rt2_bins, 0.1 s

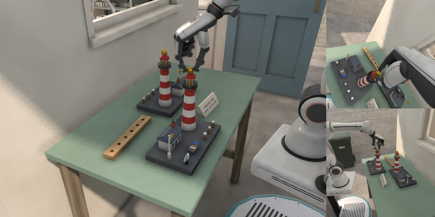R 466 179 286, -2 0 -100, 74 68 -2, 10, tips 21 44 176, 22 89 178, 9 63 99, -14 59 88, -31 58 79. Base. Camera -68 939 666, 57 -64 -51, -76 -65 -2

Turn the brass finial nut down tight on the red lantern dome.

0 128 128 128 128 128 128 230 124 129 128 131 127 128 128 128 128 128 128 128 128 128 128 128 128 128
